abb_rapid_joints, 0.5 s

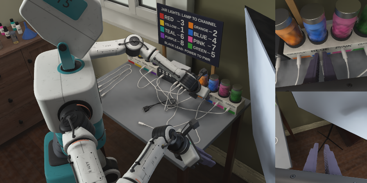R joints 106 88 -110 134 55 -60 -125, 470 -350 952, 65 0 -76, 0 -100 0, 17. L joints 89 0 -123 54 66 -63 -82, 691 107 825, 55 30 -78, 47 -88 -1, 11. Torso joints 342. Base. Camera 120 -908 1801, 16 77 -62, 96 -27 -9
T_ROB_R: MoveAbsJ [106.4,88.0,-110.4,133.7,55.4,-60.4,-124.5], vmax, fine, tool0;
T_ROB_R: g_MoveTo 16.7;
T_ROB_L: MoveAbsJ [89.5,0.1,-122.6,54.3,66.4,-62.8,-81.7], vmax, fine, tool0;
T_ROB_L: g_MoveTo 10.7;
Set_torso [341.6];
Set_base [0.0,0.0,0.0];

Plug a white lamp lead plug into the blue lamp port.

T_ROB_R: MoveAbsJ [106.3,87.9,-110.4,133.7,55.4,-60.4,-124.5], vmax, fine, tool0;
T_ROB_L: MoveAbsJ [89.5,0.6,-122.5,54.8,65.2,-62.4,-80.8], vmax, fine, tool0;
T_ROB_L: g_MoveTo 0.2;
Set_base [0.4,0.2,0.0];
